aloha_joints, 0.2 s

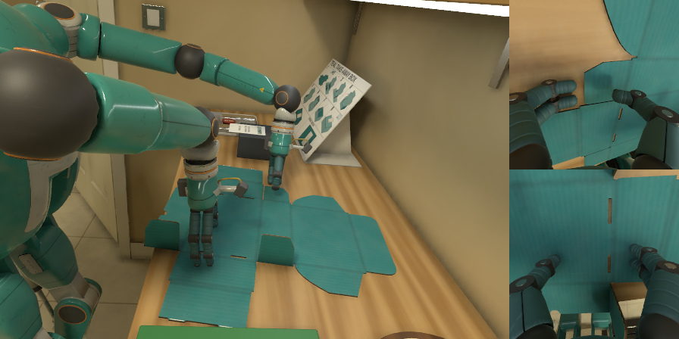R joints 97 46 -94 104 -98 68 -8, 458 -89 19, 14 -1 -99, -3 -100 1, 101, tips 0 -59 145, 12 58 146, -12 61 145. L joints 80 41 -68 56 -81 75 -65, 597 160 8, -1 -30 -95, -4 -95 30, 45, tips 0 32 129, 12 -30 130, -12 -30 130. Torso joints 478. Base. Camera 516 -632 466, 2 89 -46, 99 3 11
[1.399, 0.722, -1.184, 0.971, -1.421, 1.310, -1.140, 0.36, 0.000, 0.032, 0.129, 0.012, -0.030, 0.130, -0.012, -0.030, 0.130, 1.700, 0.809, -1.647, 1.816, -1.702, 1.183, -0.141, 0.80, 0.000, -0.059, 0.145, 0.012, 0.058, 0.146, -0.012, 0.061, 0.145, 0.478, 0.000, 0.000, 0.000]

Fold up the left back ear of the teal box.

[1.406, 0.715, -1.182, 0.969, -1.420, 1.310, -1.134, 0.38, 0.000, 0.032, 0.129, 0.012, -0.032, 0.132, -0.012, -0.033, 0.132, 1.690, 0.814, -1.653, 1.820, -1.720, 1.167, -0.138, 0.78, 0.000, -0.059, 0.145, 0.012, 0.058, 0.146, -0.012, 0.056, 0.147, 0.477, 0.000, 0.000, 0.000]
